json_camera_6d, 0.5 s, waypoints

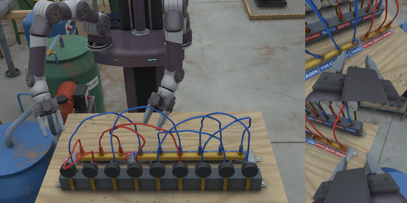R -393 117 1560, 37 92 -13, -88 30 -38, 60. L -4 92 1566, -41 91 -2, -75 -33 57, 60. Base. Camera 1084, -5 -82 -57
{"right": {"position": [-0.393, 0.117, 1.560], "rotation": [0.308, -0.249, -0.918, -0.878, 0.297, -0.375], "gripper": 0.060}, "left": {"position": [-0.004, 0.092, 1.566], "rotation": [-0.514, -0.254, -0.819, -0.752, -0.326, 0.573], "gripper": 0.060}, "base": [0.000, 0.000, 0.000]}

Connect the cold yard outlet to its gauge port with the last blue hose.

{"right": {"position": [-0.404, 0.041, 1.622], "rotation": [0.324, -0.092, -0.942, -0.899, 0.280, -0.337], "gripper": 0.060}, "left": {"position": [0.029, 0.060, 1.598], "rotation": [-0.494, -0.102, -0.864, -0.816, -0.290, 0.501], "gripper": 0.060}, "base": [0.000, 0.000, 0.000]}
